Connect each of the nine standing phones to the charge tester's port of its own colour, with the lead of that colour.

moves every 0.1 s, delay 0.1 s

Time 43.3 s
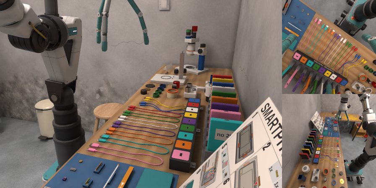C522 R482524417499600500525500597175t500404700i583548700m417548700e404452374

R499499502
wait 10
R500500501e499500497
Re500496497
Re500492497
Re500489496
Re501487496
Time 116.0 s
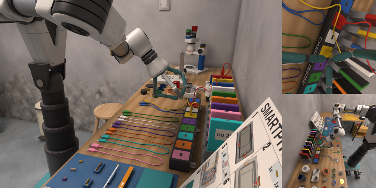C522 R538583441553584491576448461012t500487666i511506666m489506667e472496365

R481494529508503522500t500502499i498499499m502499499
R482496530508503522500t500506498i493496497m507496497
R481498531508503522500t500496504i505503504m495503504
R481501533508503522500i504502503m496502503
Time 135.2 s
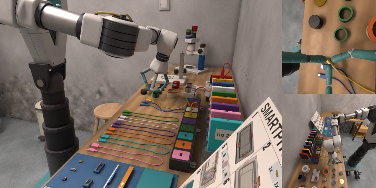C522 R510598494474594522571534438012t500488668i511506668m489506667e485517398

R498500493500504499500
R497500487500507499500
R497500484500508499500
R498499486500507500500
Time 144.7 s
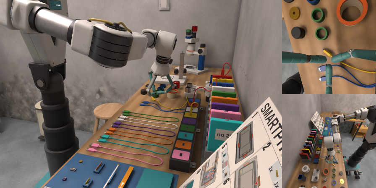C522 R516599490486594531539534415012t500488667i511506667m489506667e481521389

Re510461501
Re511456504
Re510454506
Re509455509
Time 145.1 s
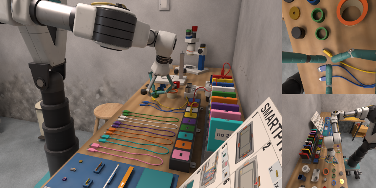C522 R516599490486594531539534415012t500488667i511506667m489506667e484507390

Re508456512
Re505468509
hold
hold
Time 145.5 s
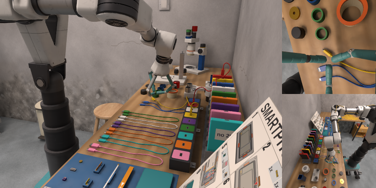C522 R516599490486594531539534415012t500488667i511506667m489507667e486495393

hold
hold
R499503502504498502500
R499508502509497504500
R499513501512496506500
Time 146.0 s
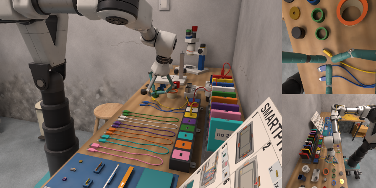C522 R516599491484593533540536416012t500488667i511506667m489507667e486497392

R499515501512495506500
R498514502509496504500
R498514503
R498511503
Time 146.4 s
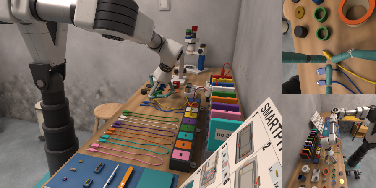C522 R515604492477587544541550424012t500488667i511506667m489507667e484507389

R498509504
R498506504
R498504504500500500500
R499504503e501501504
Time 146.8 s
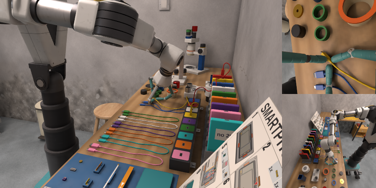C522 R515607493476587544541550424012t500488667i511506667m489507667e484509390

R499505502
R500505501
R499506501
Rt500500501m501500501
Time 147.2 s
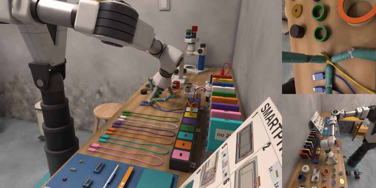C522 R515608493476586544541550424012t500487667i511506667m489506667e484509391

hold
hold
Rt500501502
Ri500500501
Rt500499501i496498500m504499500
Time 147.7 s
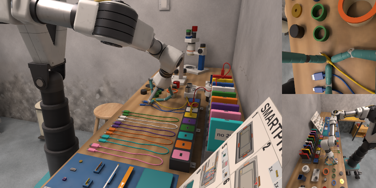C522 R515608493477586544541550424012t500487667i511506667m489506667e484509391

Rm504498500
Ri495498500m504498500
Rt500499501i496498500m504498500
Rt500500501i499500500m501500500
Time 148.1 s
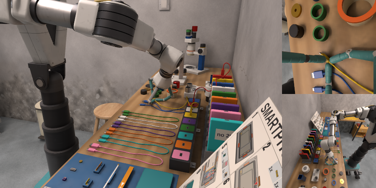C522 R515608493477587544541550424008t500486666i507503667m492503667e484509391

Rt500503499i496498498m504499498
Rt500505499i494498497m506498497
hold
Rt500504499
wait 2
R498500502
R498496502
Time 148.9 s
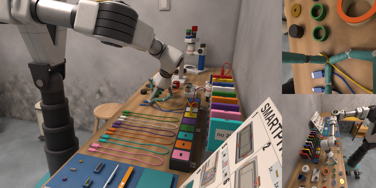C522 R515608493477587544541550424006t500488665i507503667m492503667e484509391

R498492502
R498489501t500502500
R499486501t500502500i494498497m507498497
R499485501
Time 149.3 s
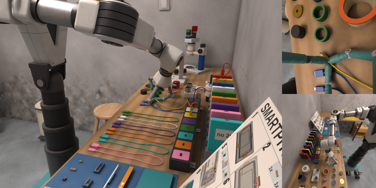C522 R515606493476587544541550424004t500490665i507503667m492502667e484507390

R499482501
R499479501t500501500i493497496
R500477501
R499477501
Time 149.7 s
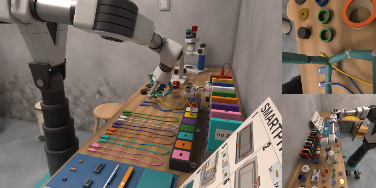C522 R515600493476587544541550424003t500491665i507502668m493502668e484504389

R499484501t500501500
hold
hold
Rm507498496
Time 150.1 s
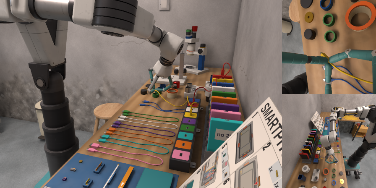C522 R515595493476587544541550424003t500491665i507502668m493502668e484502388

hold
hold
R503487499498498498500t500504498i489496494m510496494e502487502
R506474497496497495500t500506497i487495493m513495493
R511457494493495492500i487494492
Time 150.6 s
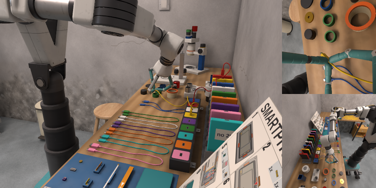C522 R516592492478588542543548424003t500492664i507502668m493502668e485498388

R513449492491493489500m513494492
R518444490489491487500t500505498i486494491
R521445488488491486500
R523448487487491486500t500504499e497454510
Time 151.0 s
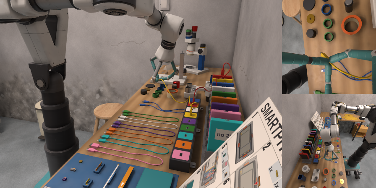C522 R522575488487594530556532424001t500494663i507502668m493502668e485483390

R525453485487490486500e496457511
R526458485487490485500
R527463484487490485500
R528466484487490485500
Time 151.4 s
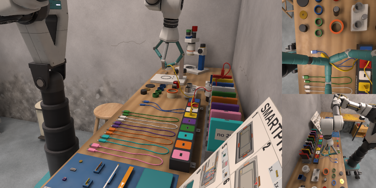C522 R532560481502599515568510428001t500494663i507502668m493502668e483469394

R529468483487490485500
R529471483487490485500
R530474482487490484500e494477507
R531478481487490484500
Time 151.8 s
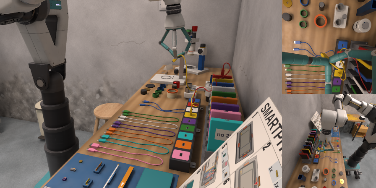C522 R544550474518598502576487437001t500494663i507502668m493502668e482461397

R533482480488490484500
R535487480488490485500
R537492478487491485500
R539497477487490484500e500499502
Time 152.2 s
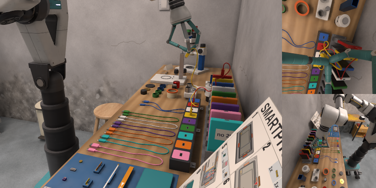C522 R555545467534594492579467448001t500494663i507502668m493502668e481458398

R540503476487490484500e501503500
R542508475488490484500e503508499
R543513474488491485500e505514499
R540518477490492488500e506517499
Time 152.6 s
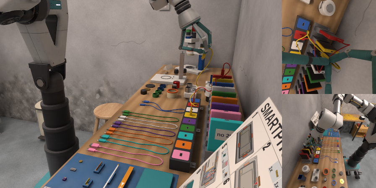C522 R571546457552584484576446463001t500494663i507502668m493502668e481459398

R533521481493494491500
R523521487496496494500
R514519492497498496500
R507514496
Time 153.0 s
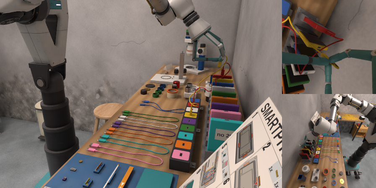C522 R583553450561577481572437473001t500494663i507502668m493502668e483466398

R502509500
hold
R499502501
hold
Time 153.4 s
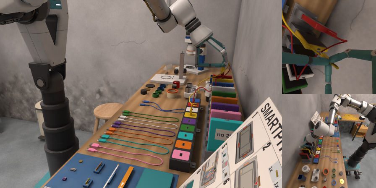C522 R584556450562576480572435474001t500494663i507502668m493502668e484467398

hold
hold
R498500503502500501500
R496502505503501501500
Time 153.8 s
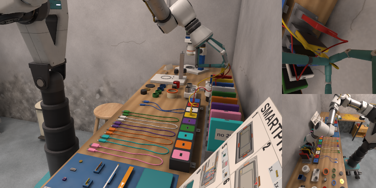C522 R584557450562576481572436474001t500494663i507502668m493502668e484468398

R494503506503501502500
R494504506503501502500
R497504504
R500505501
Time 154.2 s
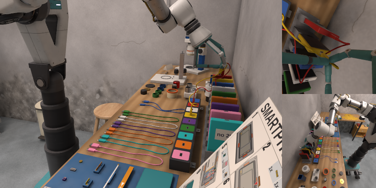C522 R582558451560578483573438471001t500494663i507502668m493502668e484469397

R502503499
R503501498
R503499498
R503499498
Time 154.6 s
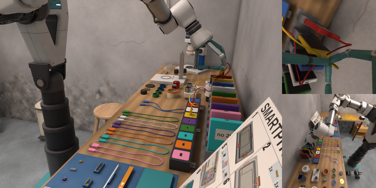C522 R584559450560579483573438470001t500494663i507502668m493502668e484470397

R502499499
R501500500
R501500500
hold
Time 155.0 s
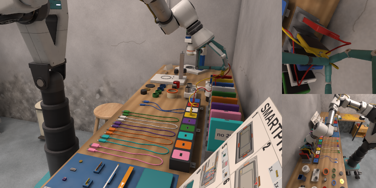C522 R584560450560579483573438470001t500494663i507502668m493502668e485470397

R501500500
R500500500
R500500500
hold
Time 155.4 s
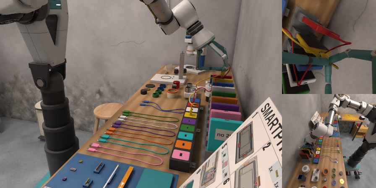C522 R585560449560579483573438470001t500494663i507502668m493502668e485471397

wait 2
R499500501e500498502
R499501501e501500503
R499501501
hold
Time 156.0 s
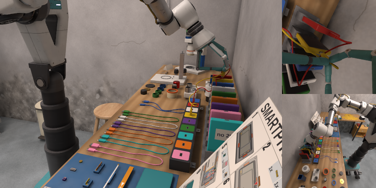C522 R585560449560578483573438470001t500494663i507502668m493502668e485470397

hold
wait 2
R500500501
R500501501
R500501501
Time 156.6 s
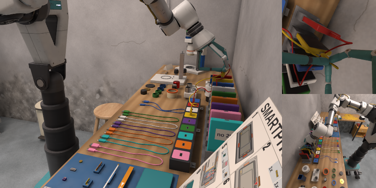C522 R585561449560579483573438470001t500494663i507502668m493502668e485470397

hold
hold
R500500501
R500501500
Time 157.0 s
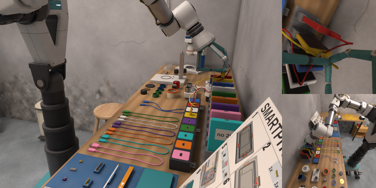C522 R585561449560579483573438470001t500494663i507502668m493502668e485471397

R500502500
hold
R500501501
hold
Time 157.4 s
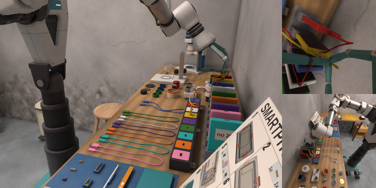C522 R586562449560579483573438470001t500494662i507503668m493503668e485471397

hold
hold
R499497501
R499494501500500499500
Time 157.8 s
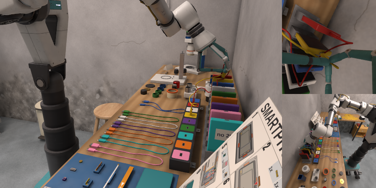C522 R586562449560579483573438470001t500494662i507503668m493503668e485471397

R499490501499500496500
R499487502497501492500
R502487501496501489500
R505489501495500489500
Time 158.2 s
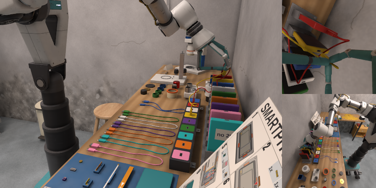C522 R586558449565574481568433471001t500494663i507502669m493502668e484470397

R507492500496500491500
R506495501497500494500e501500504
hold
R501497501
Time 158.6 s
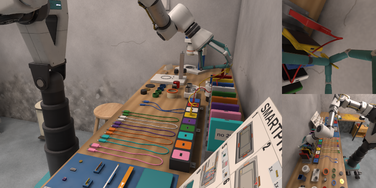C522 R589556448571567478562426474001t500494663i507502669m493502668e485470398

hold
hold
hold
R499503501499496499500
R499507501497492499500e499512487
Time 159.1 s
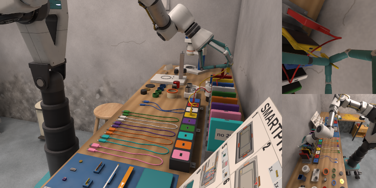C522 R589556448571567479562426475001t500494663i507502669m493502668e485470398

R499511500497490500500e499516484
R498510500497492500500e499518484
R498507501
R496504502
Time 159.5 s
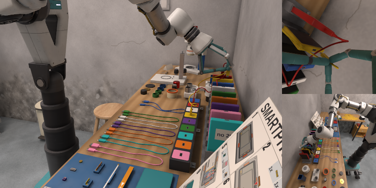C522 R589559448573566484564425484001t500494663i507502669m493502668e484475393

R495501503500499499500
R493500503
R492500503
R492499504
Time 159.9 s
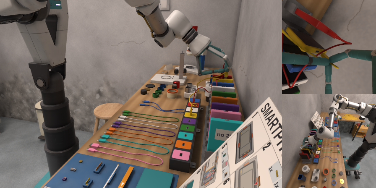C522 R587560449574565484563424484001t500494663i507502669m493502668e484476392

hold
R496499503
R498500501
hold
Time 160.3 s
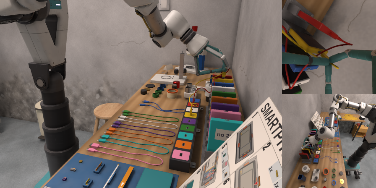C522 R586560449574565484563424484001t500494663i507502669m493502668e484476392

R500501500
hold
hold
hold
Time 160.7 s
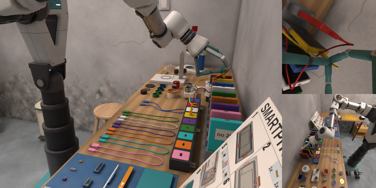C522 R586560449574566484564424484001t500494663i507502669m493502668e484476392

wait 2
R499497502
R498497502
R497498503
R497500502
R498501502
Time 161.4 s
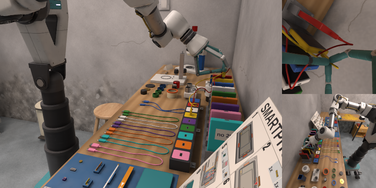C522 R586560449574566484564424484001t500494663i507502669m493502668e484476392

hold
R499501501
hold
hold
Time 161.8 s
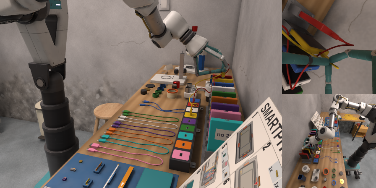C522 R585560449574565484563424484001t500494663i507502669m493503668e484476392

hold
R499501501
R499502501
R500503500
R500504499
R500504498
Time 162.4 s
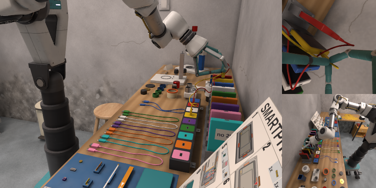C522 R585561449574565484563424484001t500495662i507503668m493503668e484477391

R500505498
Rm514494492
Rt500502500
hold
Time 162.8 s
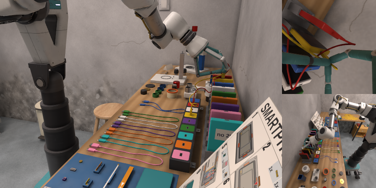C522 R586561448574565484563424484000t500496662i507503667m493502668e484477391

hold
R499506501t500506497i481490488m520491487
R499509501t500509495i478489485m523489484
R499511501i478488485e502506504
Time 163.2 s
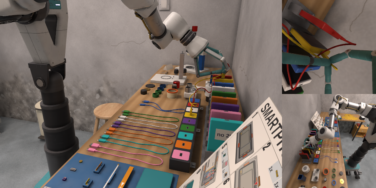C522 R586561448574565484563424484000t500497662i507503667m492502668e484478391

R499513501
Ri477487485
R499511502
hold
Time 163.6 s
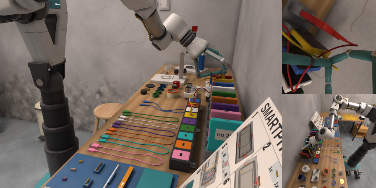C522 R586562448574565484563424484000t500499661i507504667m492503668e485478392

hold
R500504501t500506496i480488487m521489486
R500499501t500499501i489494494m512495493
R500498501t500491505i501501499m500502498
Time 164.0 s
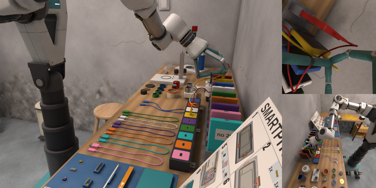C522 R586562449574565484563424484000t500498662i507503667m492502668e484477392

Rt500489506i505504501m496505500
Rt500489506i506505500m495506500
Rt500488507
R500501500t500489506i502501500m498501500
